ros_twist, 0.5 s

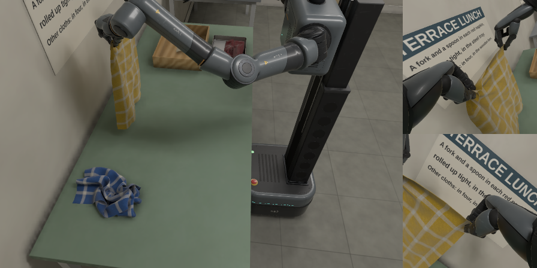R 751 22 436, 47 7 -88, 88 7 47, 0, tips 16 38 124, 24 49 124, 6 48 125, -14 43 56. L 753 259 439, 21 -33 -92, -72 58 -37, 0, tips 16 -37 124, 24 -52 125, 6 -51 126, -14 -43 56. Base. Camera 391 1151 963, 5 -68 -73, -100 -8 1

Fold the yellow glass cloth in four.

right_twist: {linear: {x: 0.072, y: -0.002, z: -0.019}, angular: {x: -0.03, y: -0.12, z: -0.02}}
right_gripper: {position: 0.000}
right_thumb: {thumb_x: 0.000, thumb_y: 0.000, thumb_z: 0.000}
right_index: {index_x: 0.000, index_y: 0.000, index_z: 0.000}
right_middle: {middle_x: 0.000, middle_y: 0.000, middle_z: 0.000}
right_ring: {ring_x: 0.000, ring_y: 0.000, ring_z: 0.000}
left_twist: {linear: {x: 0.074, y: -0.002, z: -0.017}, angular: {x: -0.13, y: -0.14, z: 0.25}}
left_gripper: {position: 0.000}
left_thumb: {thumb_x: 0.000, thumb_y: 0.000, thumb_z: 0.000}
left_index: {index_x: 0.000, index_y: 0.000, index_z: 0.000}
left_middle: {middle_x: 0.000, middle_y: 0.000, middle_z: 0.000}
left_ring: {ring_x: 0.000, ring_y: 0.000, ring_z: 0.000}
cmd_vel: {linear: {x: 0.000, y: 0.000}, angular: {z: 0.000}}
